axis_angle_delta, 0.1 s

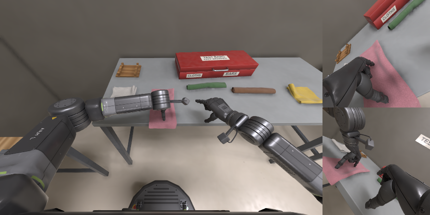R 434 -194 951, 48 26 -84, 74 40 55, 62, tips 15 -6 125, 15 99 126, 6 44 74, -10 40 66, -21 39 60. L 499 -13 872, 1 0 -100, -100 0 -1, 70, tips 17 10 122, 15 -108 123, 6 -43 74, -10 -40 66, -21 -39 60. Base. Head 0 49. Camera 83 -2 1397, 64 0 -77, 0 -100 0

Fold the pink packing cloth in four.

right position: 0.0 0.0 0.0; gripper: 6.2; thumb: 0.0 0.0 0.0; index: 0.0 0.0 0.0; middle: 0.0 0.0 0.0; ring: 0.0 0.1 -0.1; little: 0.0 0.0 0.0
left position: -0.1 0.0 -0.2; rotation: 0.03 -0.99 0.14 0.3; gripper: 6.8; thumb: 0.2 -0.2 0.0; index: 0.0 0.2 0.1; middle: -0.1 0.0 0.0; ring: 0.0 0.0 0.0; little: 0.1 0.0 -0.1
base: 0.0 0.0 0.0
